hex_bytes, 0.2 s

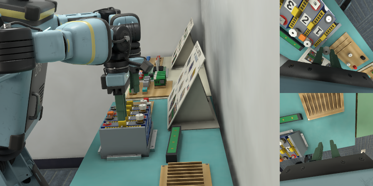R -81 364 1143, 0 100 -2, -9 -2 -100, 24. L -55 409 1594, 0 100 1, -43 -1 90, 23. Base. Camera 572, -2 26 97, 100 9 0

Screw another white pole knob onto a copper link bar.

800800800800800800C798D35E07B68008024EBD7A800800800
